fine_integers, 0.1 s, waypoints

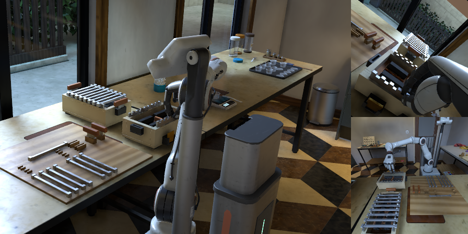R 420 -516 127, 11 2 -99, 99 1 11, 0, tips 22 55 176, 34 77 177, 7 76 177, -14 61 79, -31 60 72. Base. Camera -575 1061 867, 49 -79 -38, -83 -55 8
42026,-51588,12662,21634,21810,1488,11,2212,5514,17603,3397,7696,17745,714,7613,17720,-1397,6120,7937,-3114,5980,7209,0,0,0

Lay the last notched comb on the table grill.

42000,-51564,12139,21649,21805,1410,0,2327,8309,16497,3090,6411,17232,716,6098,16913,-1415,6157,7910,-3026,5918,7274,2,-3,0
